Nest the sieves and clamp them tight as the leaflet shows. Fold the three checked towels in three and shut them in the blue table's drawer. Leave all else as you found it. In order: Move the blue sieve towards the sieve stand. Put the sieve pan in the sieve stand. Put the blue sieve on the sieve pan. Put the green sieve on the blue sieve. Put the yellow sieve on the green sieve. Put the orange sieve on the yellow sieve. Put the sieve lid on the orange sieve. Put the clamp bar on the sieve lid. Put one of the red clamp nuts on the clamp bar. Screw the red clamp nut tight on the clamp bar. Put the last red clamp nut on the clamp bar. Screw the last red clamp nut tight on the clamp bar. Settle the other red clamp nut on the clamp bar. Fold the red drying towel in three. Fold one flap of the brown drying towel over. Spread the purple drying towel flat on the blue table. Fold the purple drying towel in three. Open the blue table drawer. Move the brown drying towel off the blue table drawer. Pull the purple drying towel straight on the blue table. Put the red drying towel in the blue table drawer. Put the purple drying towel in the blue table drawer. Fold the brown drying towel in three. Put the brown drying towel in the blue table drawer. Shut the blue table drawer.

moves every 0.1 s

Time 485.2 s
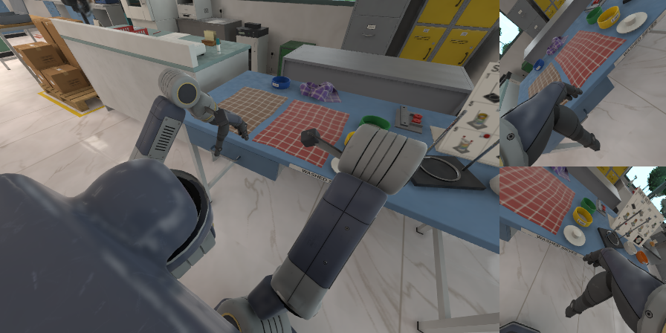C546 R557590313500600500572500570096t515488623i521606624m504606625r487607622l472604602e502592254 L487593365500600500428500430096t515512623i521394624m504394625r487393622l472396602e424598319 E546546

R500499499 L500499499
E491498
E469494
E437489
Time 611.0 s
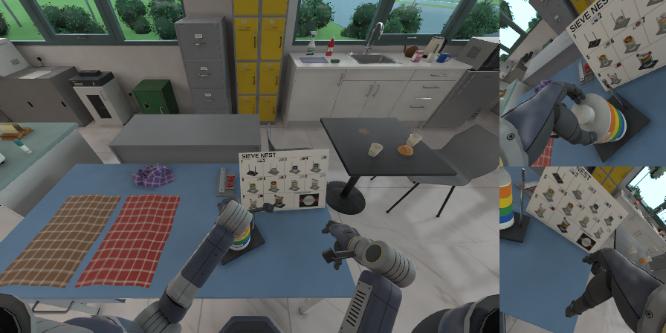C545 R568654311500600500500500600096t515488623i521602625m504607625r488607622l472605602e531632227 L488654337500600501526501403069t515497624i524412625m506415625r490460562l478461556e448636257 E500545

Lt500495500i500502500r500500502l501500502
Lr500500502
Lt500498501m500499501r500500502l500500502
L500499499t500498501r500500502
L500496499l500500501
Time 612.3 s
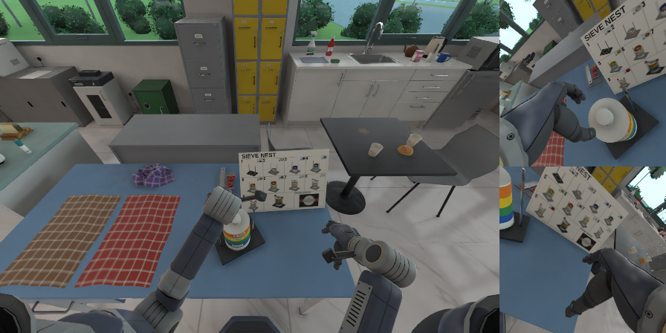C545 R568654311500600500500500600096t515488623i521602625m504607625r488607622l472605602e531632227 L482640337500600501525501403062t515491625i524414625m507414626r490460566l479461559e447635261 E500545

L457493498
L453495498
L451496499500501500500i500502500m500502499
L450498499500502500500t500495499i500504500m500504499r500500498l500500499
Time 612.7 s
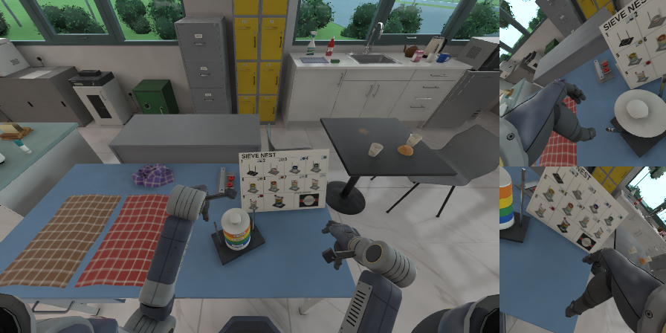C545 R568654311500600500500500600096t515488623i521602625m504607625r488607622l472605602e531632227 L463637337500600500525500403062t515491625i524414625m507415626r490460566l479461559e445636255 E500545

L451500499500504500500t500499500i500502501m500501500r499500500l501500500
L451502499500507500500i500500501r500500501
L451504500500510501500t500501500i500501500m499500500r500500501l500500501
L451506500500512501500i500501500m500501500
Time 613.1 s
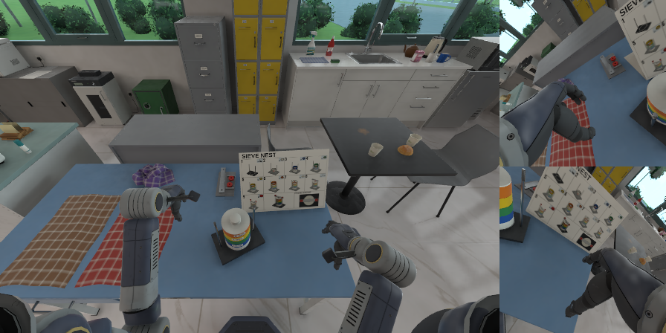C545 R568654311500600500500500600096t515488623i521602625m504607625r488607622l472605602e531632227 L439638337500600500515500401058t515490625i524417626m506417625r490460566l479461560e444636252 E500545

L451507499500513500500i500499500
L451507500500513500500t500492499i500502499m500505499r500500499l500500499
L452507500500513501500t500498500i500501500m500501500r499500500
L452506500500513501500t500491499i500505499m500504499r500500499
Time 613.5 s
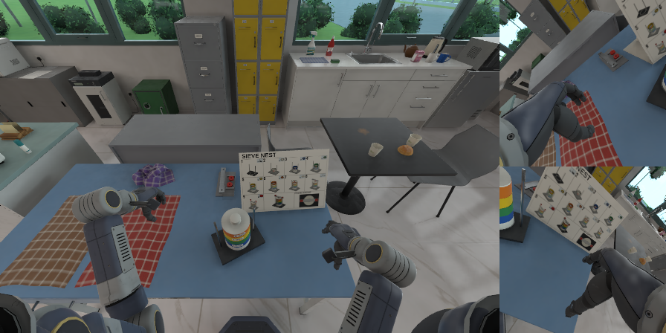C545 R568654311500600500500500600096t515488623i521602625m504607625r488607622l472605602e531632227 L420641337500600500498500400052t515486624i524418625m506420625r490460565l478461559e440635256 E500545

L452506499500513500500t500499500i500501500m500501500r500500501l501500500
L451507499500513500500t500493500i500504500m500504500r500500499l501500499
L451507499500513500500t500500501i500501500m500500501r500500501l500500501
L452506500500513501500t500495500i500504500m500502500r500500499l500500499
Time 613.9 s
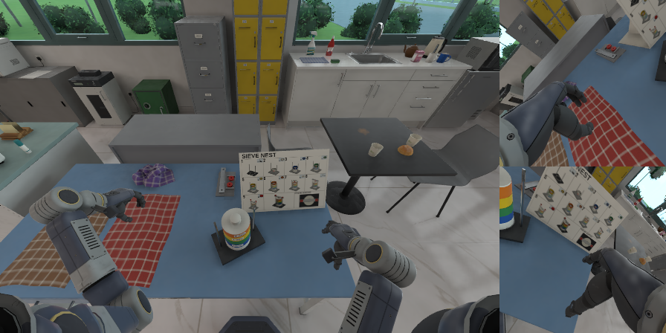C545 R568654311500600500500500600096t515488623i521602625m504607625r488607622l472605602e531632227 L396645338501600500476500403043t515480624i524422625m506423625r490460565l479461559e430631264 E500545

L455506499500513501500t500503500i500501500m500501500r500500501l500500501
L460505499501511500500e469484510
L469504499501509500500t500503500
L480502499500506501500
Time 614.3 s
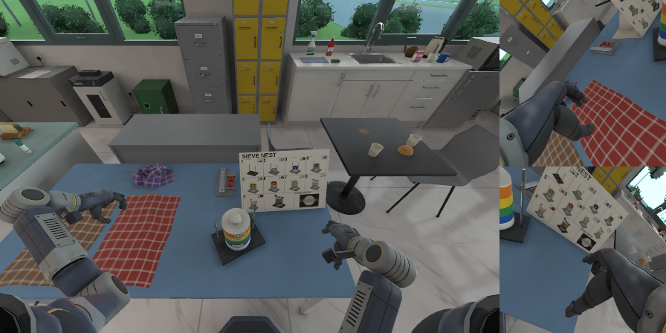C545 R568654311500600500500500600096t515488623i521602625m504607625r488607622l472605602e532632227 L378648338501600500460500408044t515482624i524423625m506423625r490460566l479461560e417625269 E500545

L491500499
L498499499
hold
L501499499
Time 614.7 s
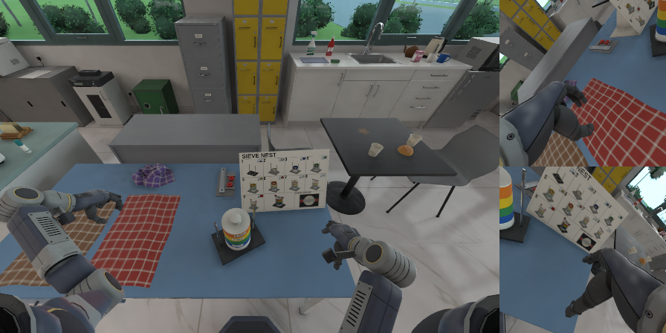C545 R568654311500600500500500600096t515488623i521602625m504607625r488607622l472605602e531632227 L375648338500600500458500409044t515483624i524423625m506423625r490460566l479461560e415623270 E500545

hold
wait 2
L502499500
hold
L502499499
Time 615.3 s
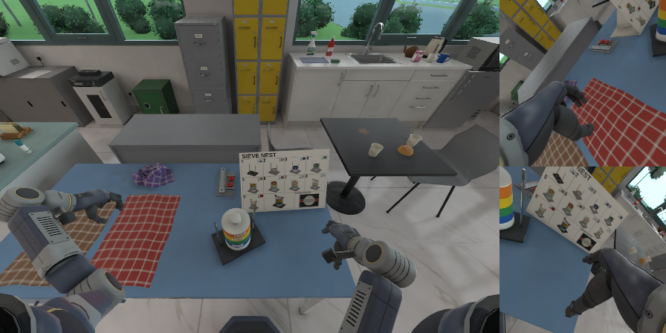C545 R568654311500600500500500600096t515488623i521602625m504607625r488607622l472605602e531632227 L376648338500600500458500409044t515483624i524423625m506423625r490460566l479461560e415623270 E500545

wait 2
R501500499
R501504499e498504501 L501503499e500504501
R501512499e498512501 L501511499e500512501
R501519499e499519500 L501519499e500519500
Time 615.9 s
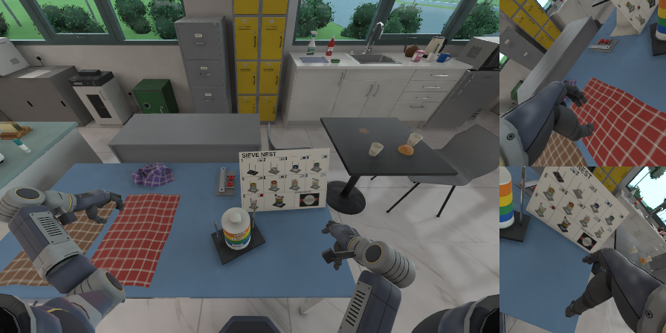C545 R568654311500600500500500600096t515488623i521602625m504607625r488607622l472605602e531631227 L376648338500600500458500409044t515483624i524423625m506423625r490460566l479461560e416624270 E500545

R501524500e499520499 L501524499e500521500
R501524499e498519499 L501523499e500520500
R501522499e499519499 L501521499e500520500
R501519499e500520500 L501518499e499519500
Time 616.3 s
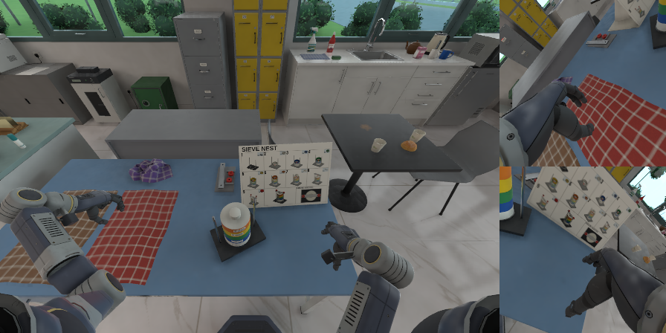C545 R568656311500600500500500600096t515488623i521602625m504607625r488607622l472605602e530631226 L376650338500600500458500409044t515483624i524423625m506423625r490460566l479461560e416624270 E500545

R501519499e500520500 L501518499e499519501
R501518499e501520500 L501517499e500519501
R501517499e501520500 L501517499e499519501
R501512499e503521501 L501512499e498518502
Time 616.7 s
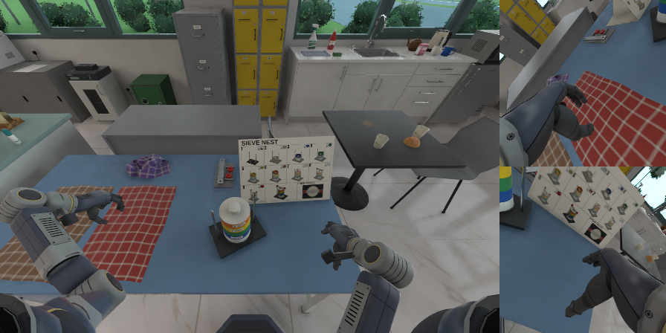C545 R568656311500600500500500600096t515488623i521602625m504607625r488607622l472605602e530631227 L376650338500600500458500409044t515483624i524423625m506423625r490460566l479461560e416624270 E500545

R501505499e503513501 Le498510502
Re502504500
hold
R501501499
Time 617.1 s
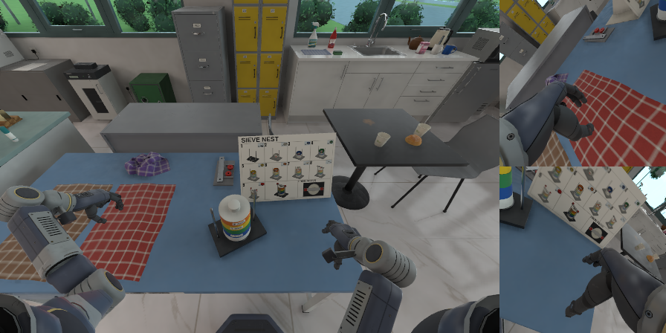C545 R568654311500600500500500600096t515488623i521602625m504607625r488607622l472605602e531632227 L376648338500600500458500409044t515483624i524423625m506423625r490460566l479461560e416623270 E500545

hold
hold
B499503495
B498509486
B496515476
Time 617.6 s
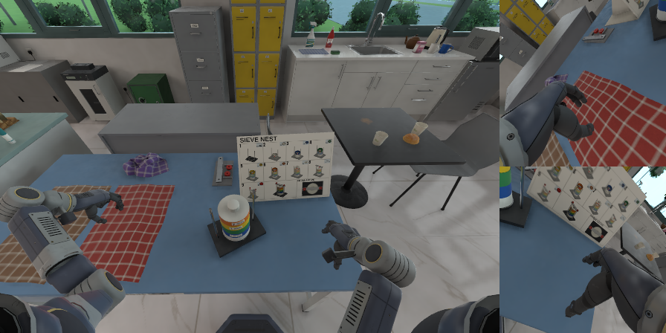C545 R568654311500600500500500600096t515488623i521602625m504607625r488607622l472605602e530632227 L375648338500600500458500409044t515483624i524423625m506423625r490460566l479461560e415623270 E500545

B494521467
B493527459
B492532451
B491536444
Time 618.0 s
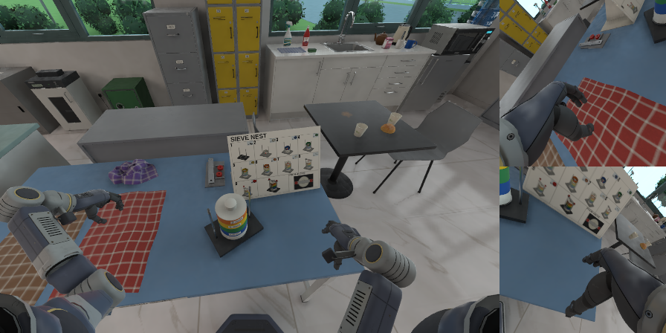C545 R568654311500600500500500600096t515488623i521602625m504607625r488607622l472605602e530632227 L376648338500600500458500409044t515483624i524423625m506423625r490460566l479461560e415623270 E500545

B491539437
B491543431
B490547427
B489549424
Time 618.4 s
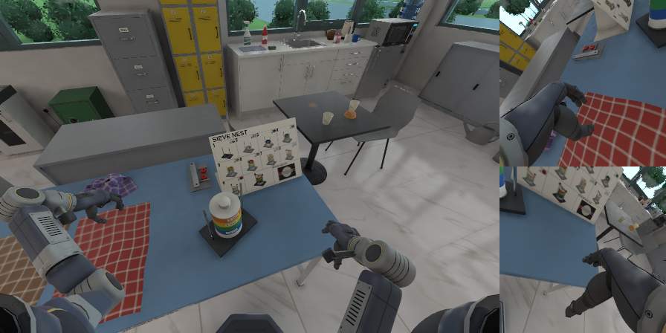C545 R568654311500600500500500600096t515488623i521602625m504607625r488607622l472605602e530632227 L375648338500600500458500409044t515483624i524423625m506423625r490460566l479461560e415623270 E500545

B489550421
B489551419
B489552419
B489551420
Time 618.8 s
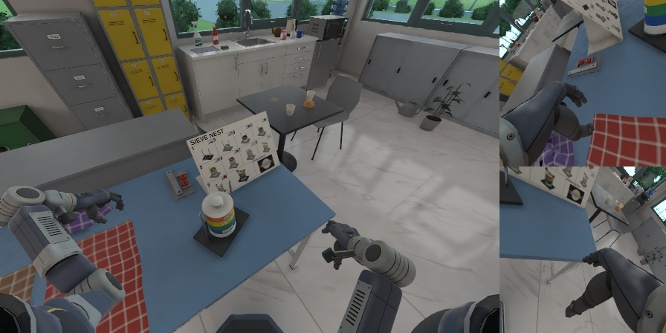C545 R568654312500600500500500600096t515488623i521602625m504607625r488607622l472605602e531632227 L376648338500600500458500409044t515483624i524423625m506423625r490460566l479461560e415623271 E500545

B489550422
B490548425
B490545429
B490542434
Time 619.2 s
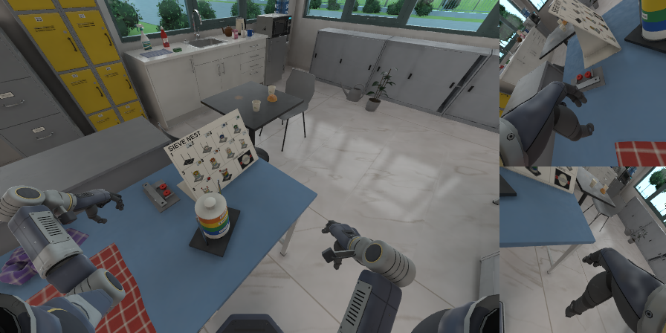C545 R569654312500600500500500600096t515488623i521602625m504607625r488607622l472605602e531632227 L376648338500600500458500409044t515483624i524423625m506423625r490460566l479461560e416623271 E500545

B491538440
B492534446
B493529454
B494524462
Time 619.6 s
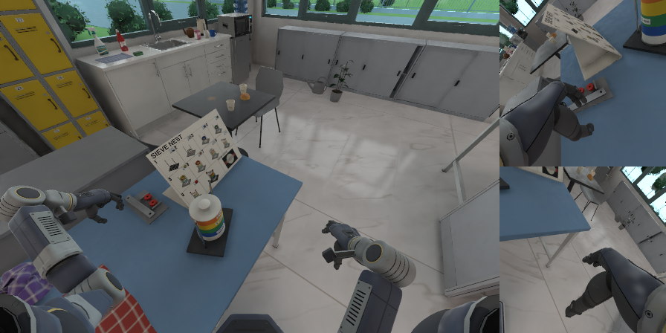C545 R569654311500600500500500600096t515488623i521602625m504607625r488607622l472605602e532632227 L376648338500600500458500409044t515483624i524423625m506423625r490460566l479461560e416623270 E500545

B495518471
B497512480
B498506490
hold
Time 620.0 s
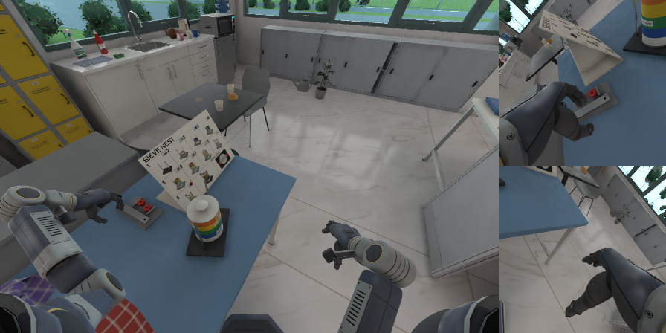C545 R569654311500600500500500600096t515488623i521602625m504607625r488607622l472605602e532632227 L376648338500600500458500409044t515483624i524423625m506423625r490460566l479461560e416624270 E500545

hold
hold
hold
hold
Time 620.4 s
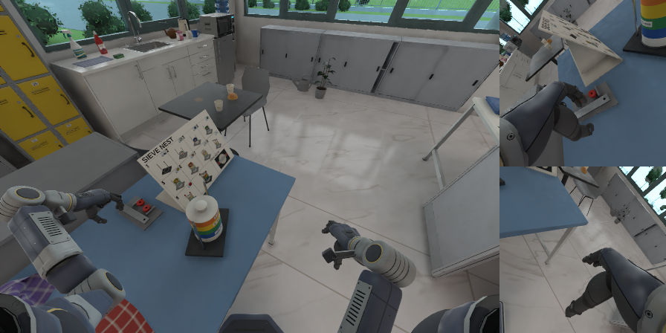C545 R568654311500600500500500600096t515488623i521602625m504607625r488607622l472605602e531632227 L376648338500600500458500409044t515483624i524423625m506423625r490460566l479461560e415623270 E500545

E508501
E532503
E564507
E590509
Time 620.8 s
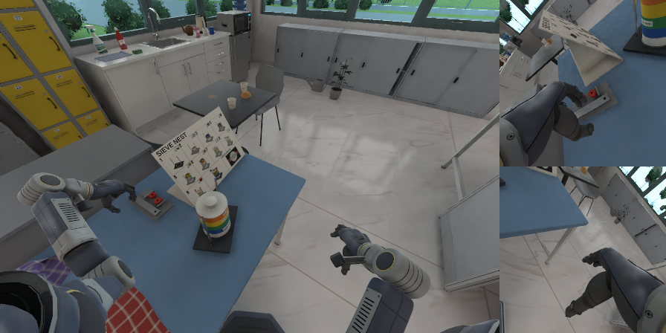C546 R577654303500600500511500599096t515488623i521602625m504607625r488607622l472605602e530631224 L388648351500600500448500415044t515483624i524423625m506423625r490460566l479461560e420623280 E506546

E599510
E586508
E555506
hold
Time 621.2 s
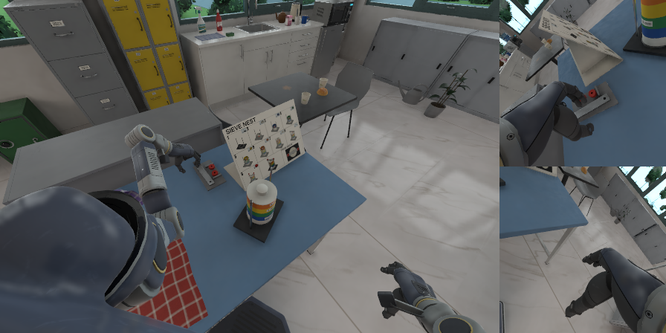C548 R598653271500600500546500589096t515488623i521602625m504607625r488607622l472605602e526631214 L440647385500600500420500439044t515483624i524423625m506423625r490460566l479461560e444623306 E528548

hold
hold
hold
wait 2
L502501501
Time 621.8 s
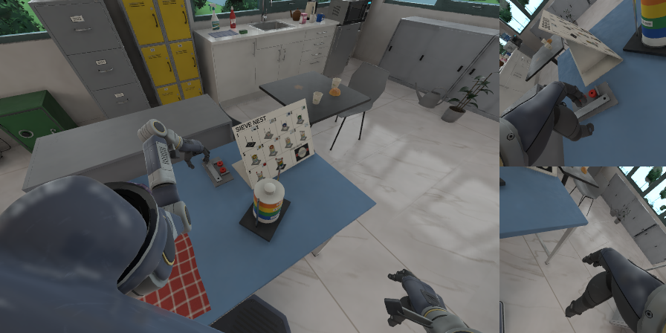C548 R599653268500600500549500587096t515488623i521602625m504607625r488607622l472605602e525631213 L445647387500600500418500442044t515483624i524423625m506423625r490460566l479461560e446622308 E530548

L504504504
L508509509500501500500
L511514514
L512518517501501500500
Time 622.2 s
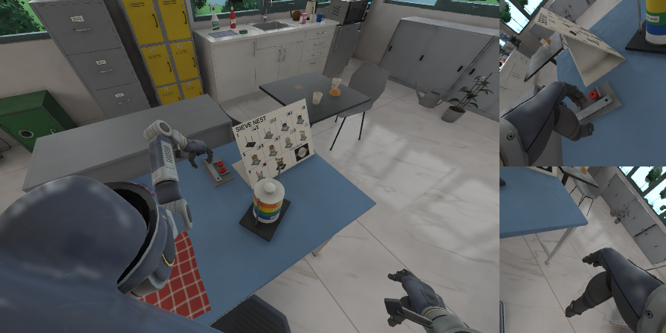C548 R599653268500600500549500587096t515488623i521602625m504607625r488607622l472605602e525631213 L448651391500600499418500443044t515483624i524423625m506423625r490460566l479461560e447621310 E530548

L513520519501501500500t500499500
L513520518501501500500t500495500i500502500m500502500r500500499l500500499
L511519514t500498500i500503500r500500499l501500500
L507517509500501500500t500495500m500502500l500500499
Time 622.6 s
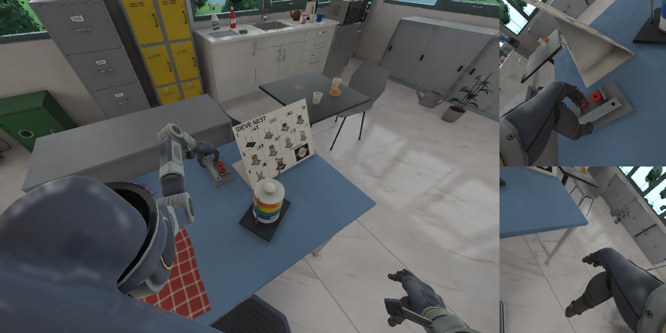C548 R599653268500600500549500587096t515488623i521602625m504607625r488607622l472605602e525630213 L454660399500600500417500444040t515480624i524425625m506425625r490460565l479461559e448619314 E530548

L504514505t499500500i500502500m500502500r500500501l500500501
L502509502t500496500r500500501l500499500
L501505499501500500500t500502500l501500500
L501502498
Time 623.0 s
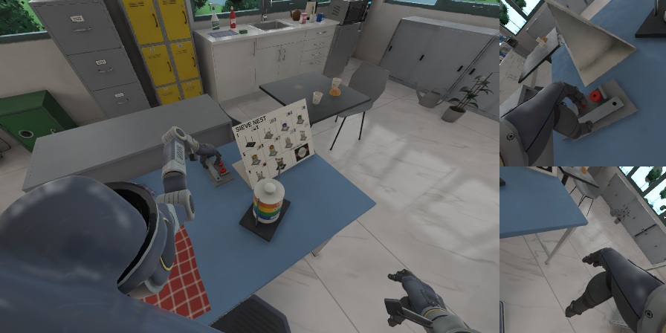C548 R599653268500600500549500587096t515488623i521602625m504607625r488607622l472605602e525630213 L455665401500600500417500445036t515477624i523427625m506427625r490460566l479461559e449618315 E530548

Lt500502500
hold
hold
L500500499
L500502499t500499500
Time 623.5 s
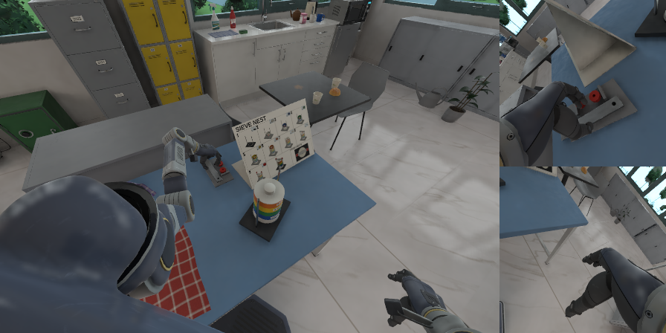C548 R599653268500600500549500587096t515488623i521602625m504607625r488607622l472605602e525630213 L455666401500600500417500445038t515480624i523427625m506427625r490460566l479461559e449618315 E530548

L500505499t500494499i500502500m500502500r500500499
L499507498t500499500r500500499
L499508498t500496500i500502500
L500509499t500502500i501500500r500500501
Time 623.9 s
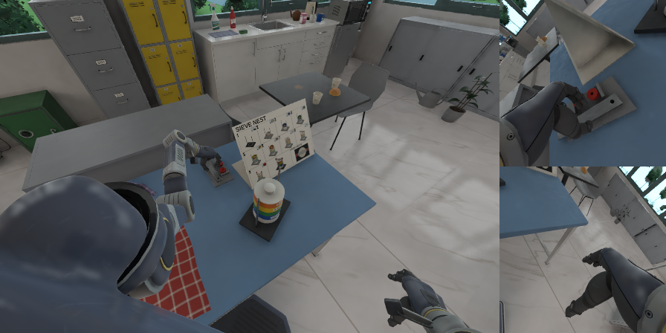C548 R599653268500600500549500587096t515488623i521602625m504607625r488607622l472605602e525630213 L454668401500600500417500445033t515477624i523429625m506429625r490460566l479461559e449618315 E530548

L500509499i500499500
L500508499t500502500
L500506499
L500505499
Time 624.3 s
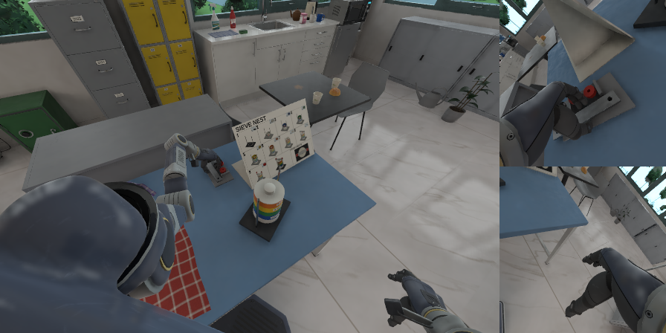C548 R599653268500600500549500587096t515488623i521602625m504607625r488607622l472605602e525630213 L454673401500600500417500445035t515478624i524428625m506429625r490460566l479461559e449618315 E530548

L501503499i500501500
L501502498
hold
L500502498
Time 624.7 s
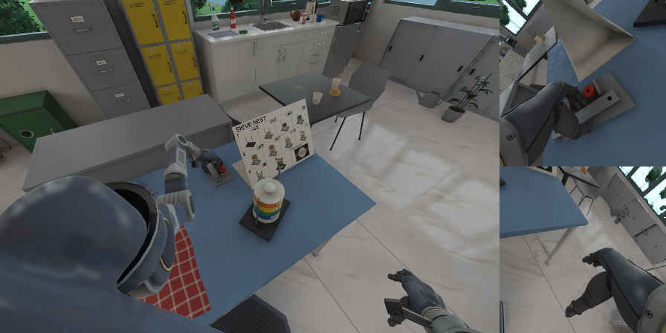C548 R599653268500600500549500587096t515488623i521602625m504607625r488607622l472605602e525631214 L454674401500600500417500445034t515478624i523429625m506429625r490460566l479461559e449618316 E530548

hold
hold
Lt500495500i500504500m500504500
hold
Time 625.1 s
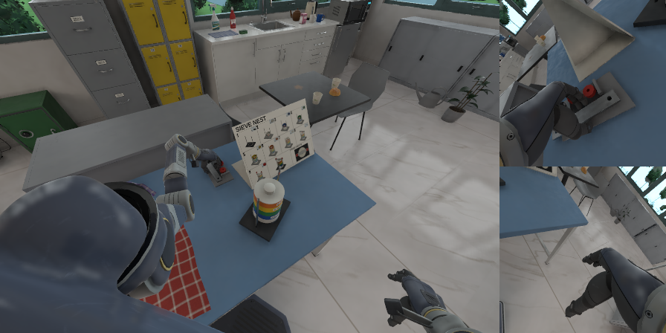C548 R599653268500600500549500587096t515488623i521602625m504607625r488607622l472605602e525631214 L454673401500600500417500445032t515478624i524431625m506431625r490460566l479461559e449618316 E530548

Li500505500m500504500
Lt500495500i500505500m500504500
Lm500504500
Lt500499500i500505500m500505500
Lt501492498i500503499m500502499r500500499
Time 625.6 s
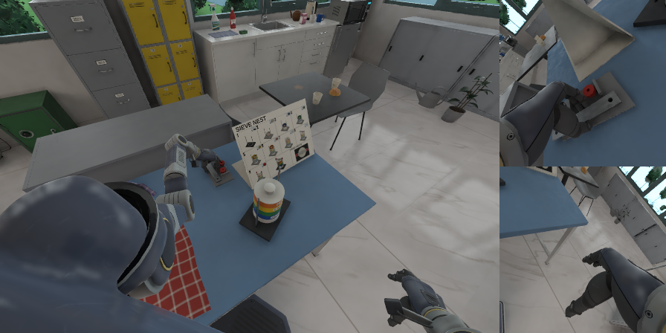C548 R599653268500600500549500587096t515488623i521602625m504607625r488607622l472605602e525631214 L454673401500600500417500445026t515476625i524435626m506435625r490460566l479461559e449618316 E530548

Lt502479494i499508497m500507496r500500497l500499498
Lt503466488i498514495m499513494l500500497
Lt504465486i497516494m499515493r500500497
Li497517494r500500497l501500498
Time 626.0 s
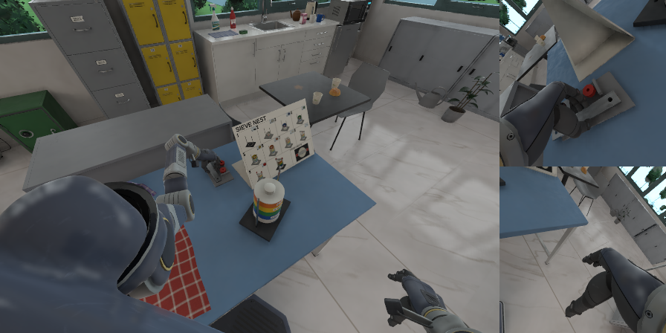C548 R599653268500600500549500587096t515488623i521602625m504607625r488607622l472605602e525631214 L454674401500600500417500445022t515473624i523436625m506436624r490460563l479461557e449618316 E530548

Lt504466486r500500497l501499498
Lm500516493r500500497l501499498
Lr500500497l500500498
hold
Lr500499497l500500498
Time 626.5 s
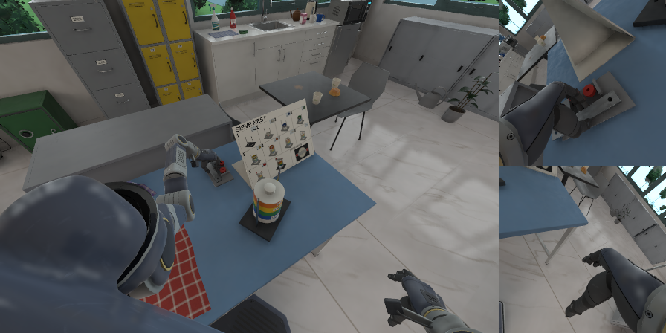C548 R599653268500600500549500587096t515488623i521602625m504607625r488607622l472605602e525631214 L454674401500600500417500445022t515473624i523436625m507436624r491460559l479460554e449618316 E530548

hold
hold
L501501498r499499499l500499499
L501500498
L501499498
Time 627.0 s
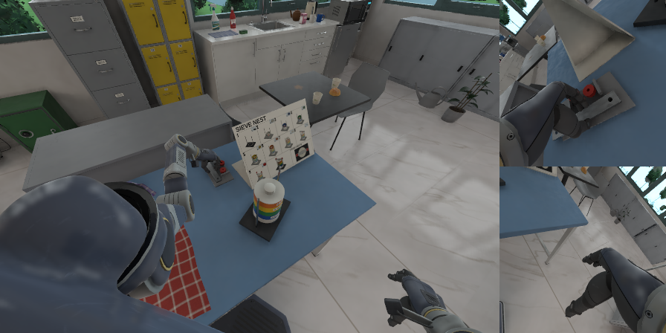C548 R599653268500600500549500587096t515488623i521602625m504607625r488607622l472605602e525631214 L454673401500600500417500445021t515472624i523436625m507436624r490459557l479460552e449618316 E530548

L501497499r500498499l500499499
L501497498t503473489i499512496m498512495
L501495498
L500493498t505472488i499511496m498514494
